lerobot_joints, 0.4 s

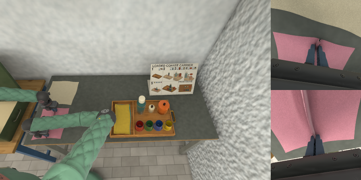R joints 57 4 -105 106 53 -84 93, 401 237 833, 0 0 -100, 26 -97 0, 2. L joints 70 55 -109 111 63 -62 80, 604 290 834, -1 0 -100, 25 -97 0, 8. Torso joints 874. Base. Camera 233 -463 1902, 57 10 -82, 22 -98 3
{"right_j1.pos": 56.7, "right_j2.pos": 4.1, "right_j3.pos": -105.3, "right_j4.pos": 105.7, "right_j5.pos": 52.6, "right_j6.pos": -84.3, "right_j7.pos": 93.0, "right_grip.pos": 2, "left_j1.pos": 69.9, "left_j2.pos": 55.1, "left_j3.pos": -109.5, "left_j4.pos": 111.3, "left_j5.pos": 63.5, "left_j6.pos": -62.0, "left_j7.pos": 79.7, "left_grip.pos": 7, "t1.pos": 874.0, "forward.pos": 0.0, "left.pos": 0.0, "turn_left.pos": 0.0}

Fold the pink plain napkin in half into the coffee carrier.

{"right_j1.pos": 57.2, "right_j2.pos": 4.4, "right_j3.pos": -104.4, "right_j4.pos": 107.2, "right_j5.pos": 53.1, "right_j6.pos": -85.4, "right_j7.pos": 93.8, "right_grip.pos": 4, "left_j1.pos": 70.8, "left_j2.pos": 55.8, "left_j3.pos": -109.0, "left_j4.pos": 113.0, "left_j5.pos": 63.3, "left_j6.pos": -63.6, "left_j7.pos": 80.4, "left_grip.pos": 7, "t1.pos": 874.0, "forward.pos": 0.0, "left.pos": 0.0, "turn_left.pos": 0.0}
